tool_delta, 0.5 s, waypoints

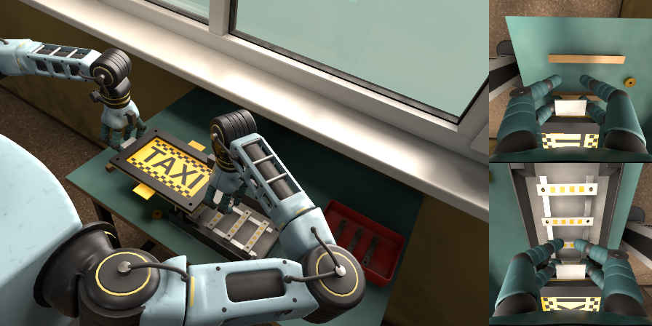R 20 638 488, 0 100 1, -54 0 -84, 12, tips 19 -16 128, 19 12 127, -19 22 130, -19 -22 130. L -249 638 659, -1 100 0, 54 1 84, 25, tips 19 20 131, 19 -20 131, -19 -21 131, -19 21 131. Base. Camera 731, 7 72 69, 100 -10 0

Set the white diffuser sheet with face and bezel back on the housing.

R637497511500501500499t500500501i500500500m500490497r500510497 L360504510500499500501t500500500i500500500m500505499r500496499 B500500500
